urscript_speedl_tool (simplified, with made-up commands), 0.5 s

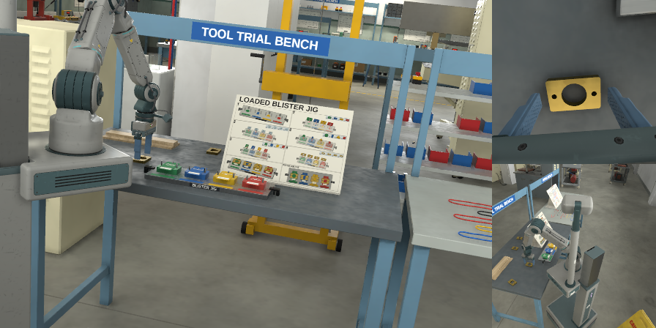R -313 555 2027, -1 100 0, -22 0 -98, 84. Base. Camera 1423, 3 26 96, 99 -11 0

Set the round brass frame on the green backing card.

speedl(in_tool([-0.001, 0.000, 0.025, -0.01, 0.00, 0.02]), a=5)
rq_move(61)
set_base([0.000, 0.000, 0.000])
